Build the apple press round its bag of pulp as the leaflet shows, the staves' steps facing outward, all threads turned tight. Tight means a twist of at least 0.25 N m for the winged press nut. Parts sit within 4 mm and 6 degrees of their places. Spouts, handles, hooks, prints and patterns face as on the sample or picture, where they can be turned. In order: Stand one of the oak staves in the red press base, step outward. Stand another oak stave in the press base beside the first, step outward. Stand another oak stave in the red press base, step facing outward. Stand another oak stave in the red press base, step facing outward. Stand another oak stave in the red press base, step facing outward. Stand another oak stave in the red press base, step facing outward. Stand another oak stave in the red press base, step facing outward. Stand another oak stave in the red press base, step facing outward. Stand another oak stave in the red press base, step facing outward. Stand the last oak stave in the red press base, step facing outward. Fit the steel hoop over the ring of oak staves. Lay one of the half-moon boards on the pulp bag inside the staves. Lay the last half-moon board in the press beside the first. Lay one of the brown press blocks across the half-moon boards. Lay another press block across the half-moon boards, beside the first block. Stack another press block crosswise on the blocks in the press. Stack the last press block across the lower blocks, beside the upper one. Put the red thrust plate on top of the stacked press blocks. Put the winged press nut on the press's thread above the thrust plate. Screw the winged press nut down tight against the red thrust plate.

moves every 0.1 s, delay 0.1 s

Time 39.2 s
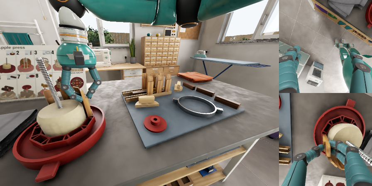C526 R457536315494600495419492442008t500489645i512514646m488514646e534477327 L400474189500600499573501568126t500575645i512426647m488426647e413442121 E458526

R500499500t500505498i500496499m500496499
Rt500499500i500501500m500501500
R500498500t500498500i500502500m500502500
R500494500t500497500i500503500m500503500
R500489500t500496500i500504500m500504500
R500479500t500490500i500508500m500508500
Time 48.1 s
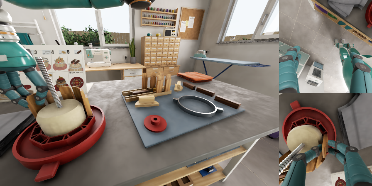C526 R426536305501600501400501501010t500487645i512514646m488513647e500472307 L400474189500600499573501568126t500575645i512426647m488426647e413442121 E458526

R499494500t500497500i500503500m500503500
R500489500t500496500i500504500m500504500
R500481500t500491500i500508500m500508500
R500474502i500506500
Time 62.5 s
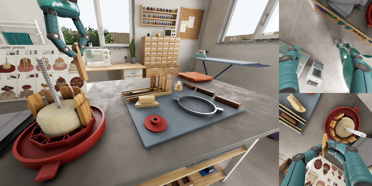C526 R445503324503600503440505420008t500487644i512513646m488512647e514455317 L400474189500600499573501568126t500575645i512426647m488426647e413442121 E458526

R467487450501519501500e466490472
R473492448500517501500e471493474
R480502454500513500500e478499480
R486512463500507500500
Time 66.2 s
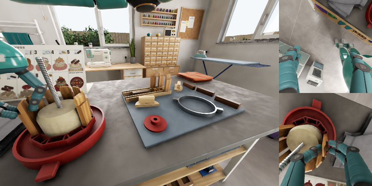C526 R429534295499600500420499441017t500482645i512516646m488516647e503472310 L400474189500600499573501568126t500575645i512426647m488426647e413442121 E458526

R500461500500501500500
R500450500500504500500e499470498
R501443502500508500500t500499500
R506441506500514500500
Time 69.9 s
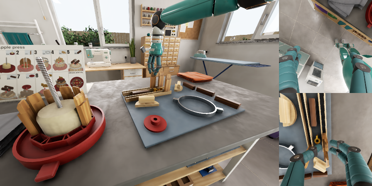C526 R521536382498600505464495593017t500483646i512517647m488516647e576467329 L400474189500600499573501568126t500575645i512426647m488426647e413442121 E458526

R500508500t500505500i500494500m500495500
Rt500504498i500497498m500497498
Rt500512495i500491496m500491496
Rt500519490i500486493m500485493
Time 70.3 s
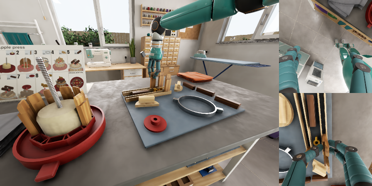C526 R521538382498600505464495593011t500486646i512514647m488513647e576468329 L400474189500600499573501568126t500575645i512426647m488426647e413442121 E458526

Rt500520489i500485493m500484492
R500499500t500520490i500484494m500483493
R500494500
R499488499
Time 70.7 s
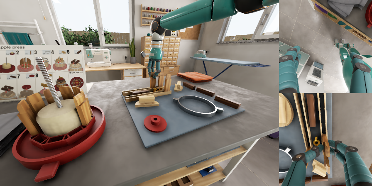C526 R521538382498600505464495593008t500487645i512513646m488512646e576468329 L400474189500600499573501568126t500575645i512426647m488426647e413442121 E458526

R497480496500499500500
R493475491e501486499
R484475479500498500500e501485498
R475479466500496500500e500488499
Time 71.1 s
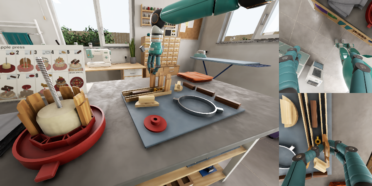C526 R519529379498600505463495593008t500487645i512513647m488512646e577463329 L400474189500600499573501568126t500575645i512426647m488426647e413442121 E458526

R469481459500493500500
R467484455499491500500
R465482454499491500500
R465484453499490500500
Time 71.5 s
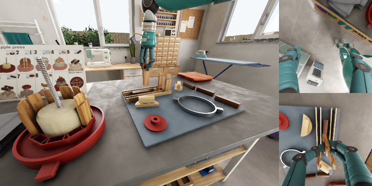C526 R506521361498600505454495588008t500487645i512513647m488512646e574460329 L400474189500600499573501568126t500575645i512426647m488426647e413442121 E458526

R465485453500490500500
R465484454500490500500e477493502
R466484454499490500500e473492502
R465484454499490500500e470493501
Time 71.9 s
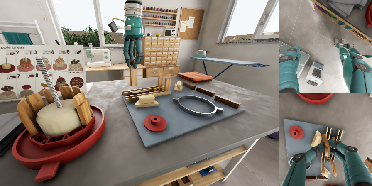C526 R491515341497600505441495580008t500487645i512513647m488512646e565457330 L400474189500600499573501568126t500575645i512426647m488426647e413442121 E458526

R465485453499491500500
R465483454500491500500
R466485453500490500500
R466484454500490500500
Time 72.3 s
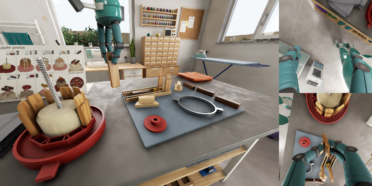C526 R476508321497600504430495571008t500487645i512513647m488512646e549456329 L400474189500600499573501568126t500575645i512426647m488426647e413442121 E458526

R466485454499491500500
R466487455499492500500e458491488
R471492461500494500500e463492488
R477497469500497501500e471496489
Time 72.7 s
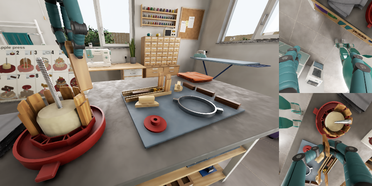C526 R461502301497600503421495562008t500487645i512513647m488512646e531452324 L400474189500600499573501568126t500575645i512426647m488426647e413442121 E458526

R487505481
R494507492
R499508498
hold
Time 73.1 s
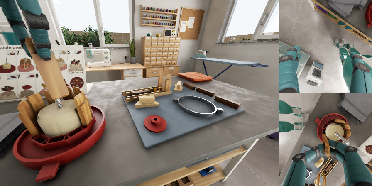C526 R456504294496600503420495560008t500487645i512513647m488512646e526453323 L400474189500600499573501568126t500575645i512426647m488426647e413442121 E458526

R500500501
hold
R500501500500499500500
R501505500
R501512500501499501500
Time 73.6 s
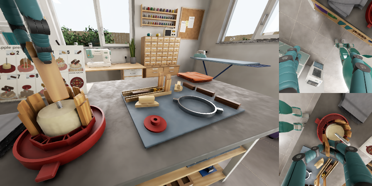C526 R456505294496600503420495560008t500487645i512513647m488512646e526454323 L400474189500600499573501568126t500575645i512426647m488426647e413442121 E458526

R501523501501499502500
R501533501
R501539501
R500540500500499500500
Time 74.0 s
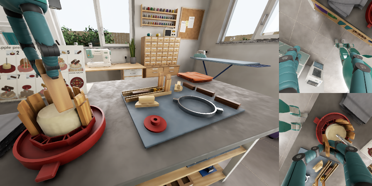C526 R457516294494600504419493559008t500487645i512513647m488512646e527461325 L400474189500600499573501568126t500575645i512426647m488426647e413442121 E458526

R500532500
R500523500
R500516499e499505500
R500513500
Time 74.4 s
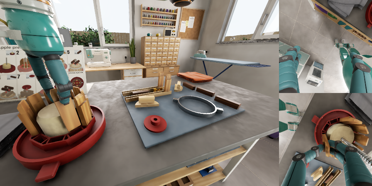C526 R457529295494600504419493558008t500487645i512513647m488512646e527467325 L400474189500600499573501568126t500575645i512426647m488426647e413442121 E458526

R500512500
R500512500
R500512500
R500510500
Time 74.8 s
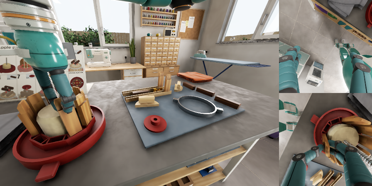C526 R457534294494600504419493558008t500487645i512513647m488512646e527469325 L400474189500600499573501568126t500575645i512426647m488426647e413442121 E458526

hold
hold
hold
Rt500514494i500488495m500487495
R500499501t500505498i500496498m500495498
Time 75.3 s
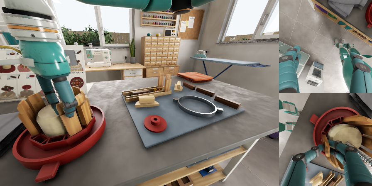C526 R457536294494600504419493558008t500487645i512513647m488512646e527470325 L400474189500600499573501568126t500575645i512426647m488426647e413442121 E458526

Rt500499500i500501500m500501500
R500498500t500498500i500502500m500502500
R500494500t500497500i500503500m500503500
R500488500t500496500i500504500m500504500
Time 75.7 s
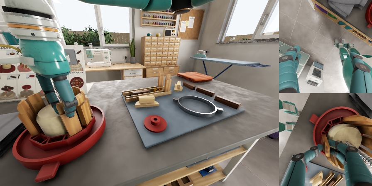C526 R457535295494600504419493558013t500484645i512515647m488515647e527469325 L400474189500600499573501568126t500575645i512426647m488426647e413442121 E458526

R500478500t500491500i500508500m500509500
R503471502t500493500
R512475511500501500500
R523485522500502500500m500502500
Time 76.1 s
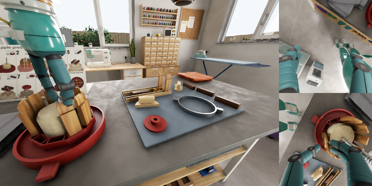C526 R459524297494600504419493559028t500477645i512522647m488522647e530464326 L400474189500600499573500568126t500575645i512426647m488426647e413442121 E458526

R535492532500505500500
R542496539500508500500e550492511
R545498542500509499500e554492507
R546499542500510499500e553494503
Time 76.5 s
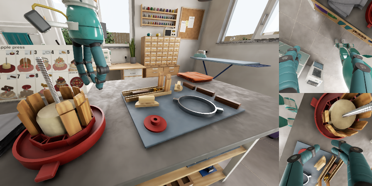C526 R475522312494600504426493566029t500476645i512523647m488523647e550461330 L400474189500600499573501568126t500575645i512426647m488426647e413442121 E458526

R546499542500511499500e553495500
R547502542499511499500e550496497
R546500542500510499500e547494493
R546498543500510500500e544493490
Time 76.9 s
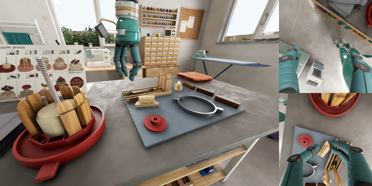C526 R495522330496600505437494577029t500476645i512523647m488523647e572459329 L400474189500600499573501568126t500575645i512426647m488426647e413442121 E458526

R546499543500511500500e541493488
R546501542500511499500
R545499542500510499500
R546500542500510499500
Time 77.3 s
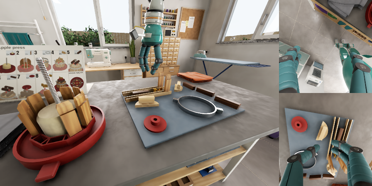C526 R515522349497600505450494586029t500476645i512523647m488523647e588456324 L400474189500600499573501568126t500575645i512426647m488426647e413442121 E458526

R546501542500510500500
R545502541500510500500
R540505537500507499500
R532508530500504499500
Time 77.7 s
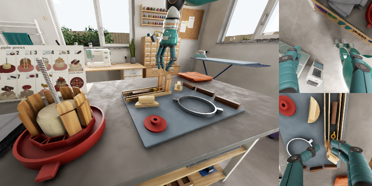C526 R534523366498600504462495592029t500476645i512523647m488523647e595456320 L400474189500600499573501568126t500575645i512426647m488426647e413442121 E458526

R520511519
R509511508
R502507501
hold
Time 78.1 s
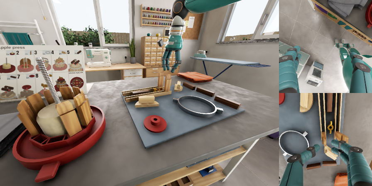C526 R540527371498600504463495593029t500476645i512523647m488523647e596457320 L400474189500600499573501568126t500575645i512426647m488426647e413442121 E458526

R499500500
hold
R500501500t500504500i500495500m500495500
R500506500
R500513499500501500500t500504500i500495500m500495500
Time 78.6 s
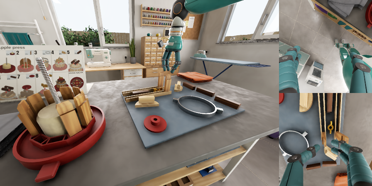C526 R540528371498600505463495593024t500479645i512520647m488520647e596457320 L400474189500600499573501568126t500575645i512426647m488426647e413442121 E458526

R500520499t500504500i500494500m500494500
R500524499t500504500i500495500m500495500e497502502
R500522500t500504500i500495500m500494500e497502502
R500516500t500504500i500494500m500494500e499504501
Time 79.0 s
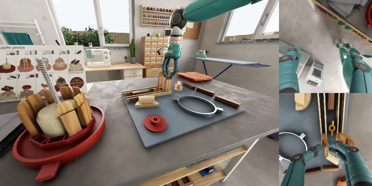C526 R540537371498600505464495593014t500483645i512515647m488514647e595459321 L400474189500600499573501568126t500575645i512426647m488426647e413442121 E458526

R500509500t500504500
Rt500503499i500497499m500497499
R500501500t500511495i500492496m500492496
Rt500518491i500486493m500486493
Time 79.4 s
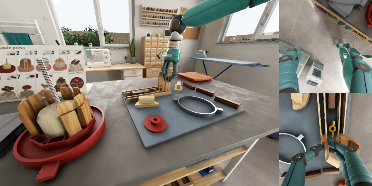C526 R540539371498600505464495593010t500485645i512512647m488512647e595460322 L400474189500600499573501568126t500575645i512426647m488426647e413442121 E458526

Rt500520490i500485493m500484493
R500499500t500520490i500484493m500484493
R500494500
R499487499t500519491
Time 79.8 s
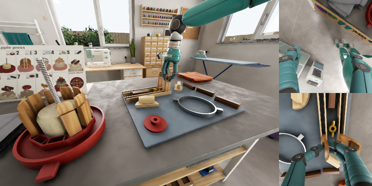C526 R540538371498600505464495593008t500486644i512512646m488511646e595460321 L400474189500600499573501568126t500575645i512426647m488426647e413442121 E458526

R496477497
R491470493500501500500
R479470483500503500500
R466473472500504500500
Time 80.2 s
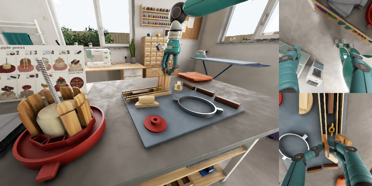C526 R535527367498600505466495594008t500486644i512511646m488511646e595457321 L400474189500600499573501568126t500575645i512426647m488426647e413442121 E458526

R458477466500506500500
R455480465500509500500
R454483464499510500500
R454483464499510500500e471497511
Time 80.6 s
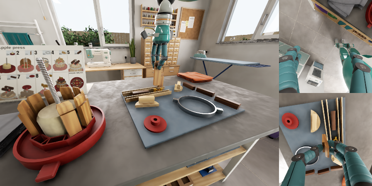C526 R514517350499600505479495598008t500486644i512511646m488511646e587456324 L400474189500600499573501568126t500575645i512426647m488426647e413442121 E458526

R454483464500510500500
R454483463500510500500
R454484463499510501500
R455484464499510501500
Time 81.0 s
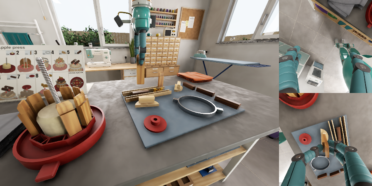C526 R497511336500600505492495599008t500486644i512511646m488511646e571455329 L400474189500600499573501568126t500575645i512426647m488426647e413442121 E458526

R455483464500510500500e454493504
R454483464500510500500e451491500
R454484463499510500500e450491497
R455483464499510501500
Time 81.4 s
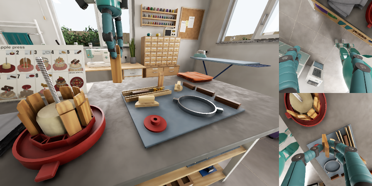C526 R475502319500600505508495600008t500486644i512511646m488511646e550451329 L400474189500600499573501568126t500575645i512426647m488426647e413442121 E458526

R456485464500510500500
R455482464500510500500
R454483463500510500500
R454486463500510501500
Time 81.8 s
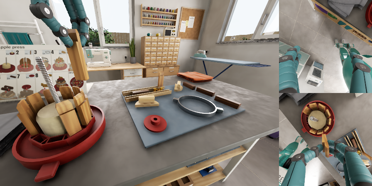C526 R458496305502600505521495598008t500486644i512511646m488511646e528447322 L400474189500600499573501568126t500575645i512426647m488426647e413442121 E458526

R455492464500509501500
R458500466500507500500e456496472
R467514474500505500500e467503478
R479524484e481510488
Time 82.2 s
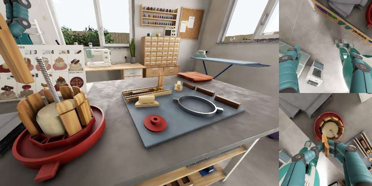C526 R440496291502600505532494595008t500486644i512511646m488511646e509446311 L400474189500600499573501568126t500575645i512426647m488426647e413442121 E458526

R490524493
R498517498
R500509500500500501500
hold
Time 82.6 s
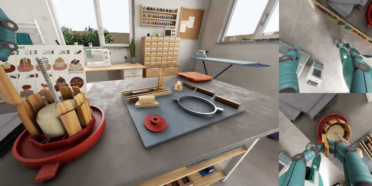C526 R438504289502600505533495594008t500486644i512511646m488511646e507450310 L400474189500600499573501568126t500575645i512426647m488426647e413442121 E458526

hold
hold
R500505500
R500512500501500499500
R500524500
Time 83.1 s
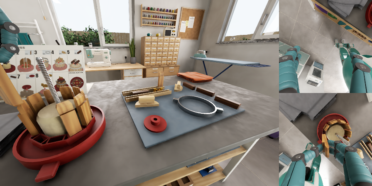C526 R438506289502600505533494594008t500486644i512511646m488511646e506452311 L400474189500600499573501568126t500575645i512426647m488426647e413442121 E458526

R499534500501500499500
R500540500
R500540500
R501532500
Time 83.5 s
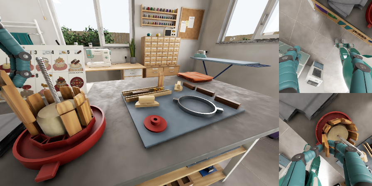C526 R438520289503600507533493594008t500486644i512511646m488511646e505460311 L400474189500600499573501568126t500575645i512426647m488426647e413442121 E458526

R500524500
R500516500e500505500
R500514500
R500512500
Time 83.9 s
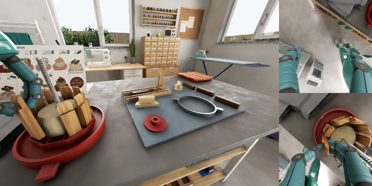C526 R438530289503600507532493594008t500486644i512511646m488511646e505464311 L400474189500600499573501568126t500575645i512426647m488426647e413442121 E458526

R500513500
R500511501
R500509500
R500505500
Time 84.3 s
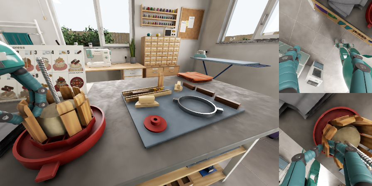C526 R438535289503600506532493594008t500486644i512511646m488511646e505467311 L400474189500600499573501568126t500575645i512426647m488426647e413442121 E458526

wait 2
Rt500510496i500492497m500492497
R500499500t500501500i500499500m500499500
Rt500498500i500501500m500501500
R500498500t500497500i500503500m500503500
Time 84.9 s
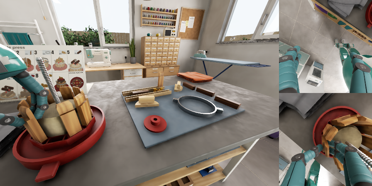C526 R438536289503600506532493594011t500484645i512513647m488512647e505467312 L400474189500600499573501568126t500575645i512426647m488426647e413442121 E458526

R500494500t500497499i500504499m500504499
R500487500t500492500i500510500m500510500
R500475500
R502463499t500495500
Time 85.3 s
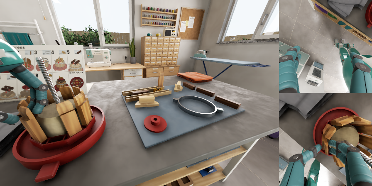C526 R438530289503600507532493594025t500478645i512520646m488520647e505464312 L400474189500600499573501568126t500575645i512426647m488426647e413442121 E458526

R509453497500499500500t500498501i500503500
R520450496500497500500e516470507
R533455501500495500500e528471515
R544465509499493500500e539479521
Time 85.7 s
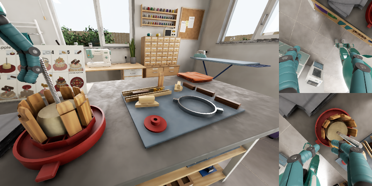C526 R446510288502600507529493596030t500476646i512523647m488523647e513452315 L400474189500600499573500568126t500575645i512426647m488426647e413442121 E458526

R551482520499491499500
R552494528500491499500
R550504534500491499500
R547507538500491500500
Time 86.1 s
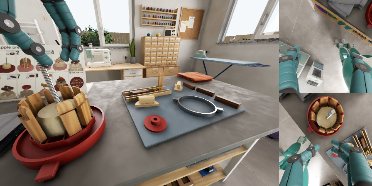C526 R467505299501600507516493599030t500476646i512523647m488523647e535451326 L400474189500600499573500568126t500575645i512426647m488426647e413442121 E458526

R545509542499491500500
R543509544499491499500e555504507
R541509546500491499500e552502503
R539509547500491500500e549503499
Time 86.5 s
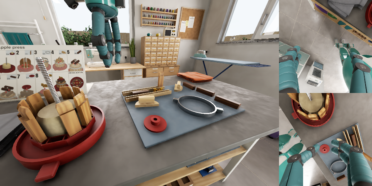C526 R486509318500600506502494600030t500476646i512523647m488523647e559453329 L400474189500600499573500568126t500575645i512426647m488426647e413442121 E458526

R538510548500491500500e544505497
R536507549501490500500e539502494
R536510549500490499500e533503494
R535508550500491500500
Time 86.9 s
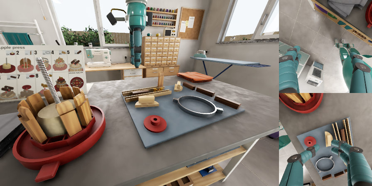C526 R502513339499600505488495599030t500476646i512523647m488523647e576454327 L400474189500600499573501568126t500575645i512426647m488426647e413442121 E458526

R534510550500491500500
R534508550501491500500
R534508551501490500500
R533509551500490500500
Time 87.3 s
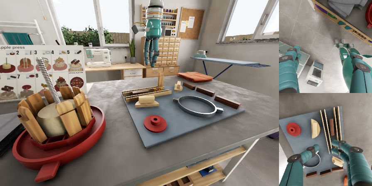C526 R517517361498600505475495597030t500476646i512523647m488523647e585456325 L400474189500600499573501568126t500575645i512426647m488426647e413442121 E458526

R533510551500492499500
R532511549501493499500e497505502
R528513543501495500500
R522514535501497500500
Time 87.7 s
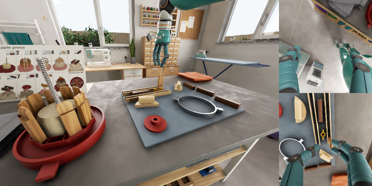C526 R530522381498600504465495594030t500476646i512523647m488523647e584459326 L400474189500600499573501568126t500575645i512426647m488426647e413442121 E458526

R514514521
R505513509
R501507502
hold
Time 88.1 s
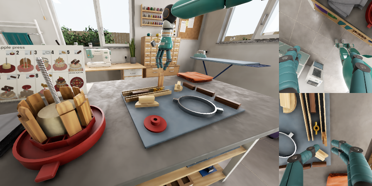C526 R534527387498600505464495593030t500476646i512523647m488523647e582462327 L400474189500600499573501568126t500575645i512426647m488426647e413442121 E458526

hold
hold
R500506500t500505500i500496500m500495500
R499513500500499500500t500506500i500495500
